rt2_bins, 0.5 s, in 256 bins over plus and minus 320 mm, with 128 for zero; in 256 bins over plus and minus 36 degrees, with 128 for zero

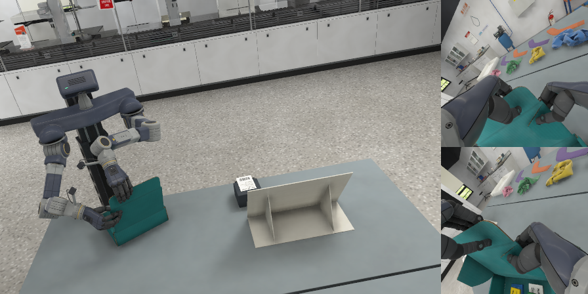R 638 -118 1004, -2 95 -31, 96 -6 -26, 2, tips 15 31 123, 21 47 125, 3 48 125, -11 49 120, -27 51 108. L 653 -97 1071, 20 -1 -98, -98 4 -21, 2, tips 14 -34 124, 20 -51 124, 5 -50 126, -12 -50 122, -28 -55 109. Base. Camera 1915 -316 1932, -76 43 -50, 55 82 -14

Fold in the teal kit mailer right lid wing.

0 128 128 128 128 128 128 255 128 128 128 128 128 128 128 128 128 128 128 128 128 128 128 128 128 128 128 128 128 127 128 137 128 129 118 129 128 118 128 128 119 128 128 119 128 128 128 128
